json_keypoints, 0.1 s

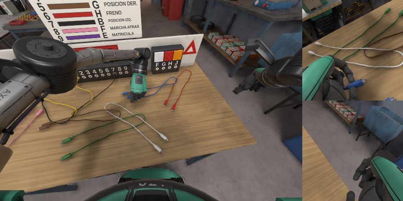R 430 -345 140, 20 16 -97, 64 -77 0, 13, tips 17 27 106, 17 67 107, 6 44 74, -9 40 66, -21 39 59. L 478 98 17, -3 27 -96, 99 11 0, 1, tips 17 -35 106, 20 -56 108, 6 -45 63, -10 -41 57, -21 -41 52. Base. Head 0 46. Camera 128 0 452, 61 0 -79, 0 -100 0
{"right": {"points": [405.9, -364.5, 256.3, 419.3, -332.4, 140.3, 440.4, -357.8, 140.4], "thumb": [17.1, 27.3, 106.4], "index": [17.4, 67.0, 107.4], "middle": [6.4, 43.8, 74.0], "ring": [-9.5, 40.0, 65.8], "little": [-21.0, 38.8, 59.5]}, "left": {"points": [481.7, 65.3, 132.1, 488.3, 98.8, 16.6, 467.6, 96.6, 16.6], "thumb": [17.5, -34.6, 105.8], "index": [20.2, -56.2, 107.9], "middle": [6.4, -44.6, 63.3], "ring": [-9.5, -41.4, 57.4], "little": [-21.5, -41.2, 51.5]}, "base": [0.0, 0.0, 0.000], "head": [0.000, 0.799]}

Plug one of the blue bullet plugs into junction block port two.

{"right": {"points": [406.0, -364.6, 256.2, 419.4, -332.6, 140.2, 440.4, -357.8, 140.3], "index": [17.6, 67.3, 107.2], "middle": [6.4, 43.9, 73.7], "little": [-21.2, 39.2, 59.2]}, "left": {"points": [482.0, 62.2, 154.7, 488.0, 95.7, 39.2, 468.2, 93.5, 39.3], "thumb": [18.7, -42.8, 101.9], "index": [20.7, -46.9, 102.7], "middle": [6.4, -44.8, 62.8], "ring": [-10.6, -42.3, 55.8], "little": [-21.2, -41.4, 51.1]}, "base": [0.2, 0.0, 0.000]}
